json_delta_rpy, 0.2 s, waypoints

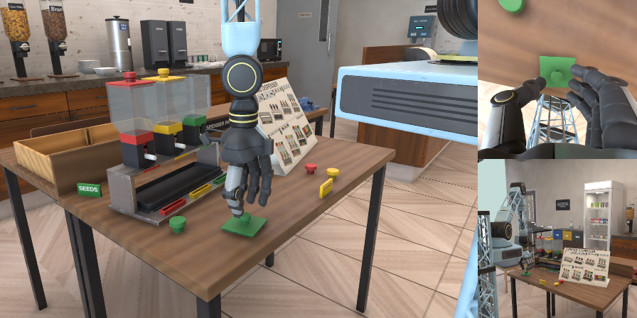R 375 263 69, 2 -3 -100, 46 -89 3, 42, tips 0 -34 176, 30 31 178, 0 32 178, -30 31 178. Base. Camera -181 686 409, 76 -56 -33, -59 -81 -1

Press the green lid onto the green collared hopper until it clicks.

{"arm": {"position": {"x": -0.4, "y": 0.2, "z": -3.4}, "thumb": {"thumb_x": 0.0, "thumb_y": -0.2, "thumb_z": -0.1}, "index": {"index_x": 0.0, "index_y": -0.8, "index_z": 0.3}, "middle": {"middle_x": 0.0, "middle_y": -0.3, "middle_z": 0.0}, "ring": {"ring_x": 0.0, "ring_y": 0.2, "ring_z": -0.1}}}
